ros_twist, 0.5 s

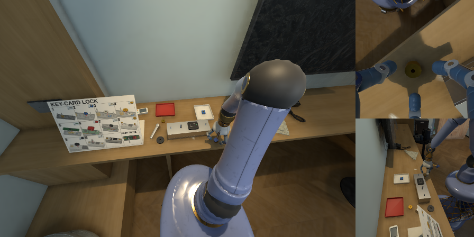R 370 -136 41, 0 -2 -100, 92 38 0, 55, tips 0 -36 147, 30 17 147, -30 18 147. Camera 16 141 701, 62 -8 -78, -12 -99 0

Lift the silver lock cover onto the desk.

twist: {linear: {x: 0.036, y: 0.061, z: 0.095}, angular: {x: -0.12, y: 0.02, z: 0.51}}
gripper: {position: 0.110}
thumb: {thumb_x: 0.000, thumb_y: -0.041, thumb_z: 0.000}
index: {index_x: 0.035, index_y: 0.021, index_z: 0.001}
middle: {middle_x: -0.034, middle_y: 0.020, middle_z: 0.001}
